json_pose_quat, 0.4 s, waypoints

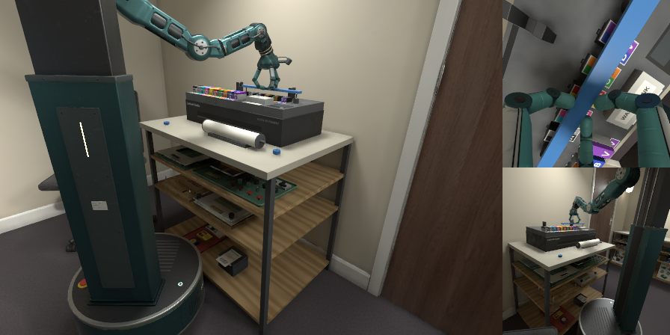R 345 -547 970, -12 -3 -99, -70 71 7, 28, tips 0 -26 136, 18 10 135, -18 10 135. Base. Camera -897 -460 1107, 92 -1 -38, -1 -100 2
{"arm": {"position": [0.345, -0.547, 0.970], "rotation": [0.063, 0.381, -0.922, -0.011], "gripper": 0.028, "thumb": [0.000, -0.026, 0.136], "index": [0.018, 0.010, 0.135], "middle": [-0.018, 0.010, 0.135]}, "base": [0.000, 0.000, 0.000]}

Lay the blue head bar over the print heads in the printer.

{"arm": {"position": [0.346, -0.549, 0.967], "gripper": 0.013, "thumb": [0.000, -0.018, 0.131], "index": [0.018, 0.004, 0.133], "middle": [-0.016, 0.004, 0.132]}}
